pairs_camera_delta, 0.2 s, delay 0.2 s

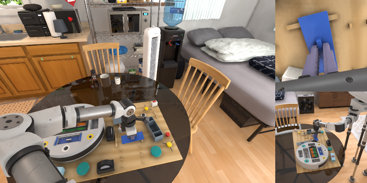R -30 245 701, 9 78 62, 21 60 -78, 10. Base. Camera 655, 0 -79 -61

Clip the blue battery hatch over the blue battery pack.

position x=-1 y=-7 z=-6 grip=-9 | base forward=+0 left=+0 turn_left=+0.0
